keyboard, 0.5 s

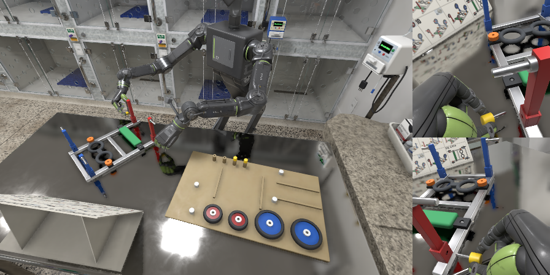R -423 685 913, 50 69 -52, -72 0 -70, 3, tips 15 34 124, 16 58 125, 6 45 63, -10 43 56, -22 42 50. L -201 683 675, -33 90 27, 62 -1 78, 2, tips 21 -34 124, 17 -59 126, 6 -45 63, -10 -43 56, -22 -42 51. Base. Camera 725, 1 69 73, 100 -1 0

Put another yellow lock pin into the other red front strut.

R> d2 f4 s3 x3 L> a5 f1 w3 i1 j1 x2 index 0 1 -1
